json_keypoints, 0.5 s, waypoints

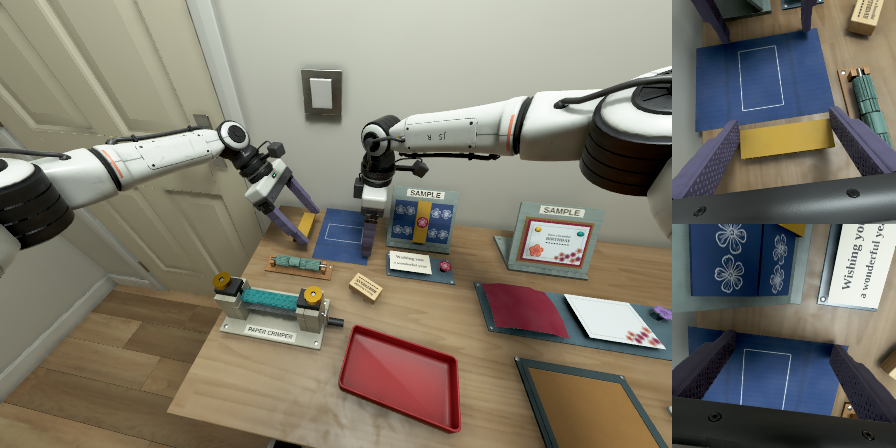R 560 -73 29, 0 0 -100, -99 17 0, 110. L 573 84 48, -9 -57 -82, -99 16 0, 103. Base. Head 1 44. Camera 153 2 454, 72 2 -69, 2 -100 0
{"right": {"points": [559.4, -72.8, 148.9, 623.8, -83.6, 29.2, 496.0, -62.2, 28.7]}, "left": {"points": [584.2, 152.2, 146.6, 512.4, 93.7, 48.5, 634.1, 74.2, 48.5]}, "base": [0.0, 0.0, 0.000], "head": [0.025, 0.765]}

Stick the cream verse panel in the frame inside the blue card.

{"right": {"points": [487.8, -111.6, 177.7, 533.6, -117.6, 57.7, 441.9, -104.0, 57.8]}, "left": {"points": [583.6, 151.9, 146.9, 514.5, 93.0, 48.7, 631.0, 74.3, 48.8]}, "base": [-0.1, 0.0, 0.000], "head": [0.023, 0.765]}
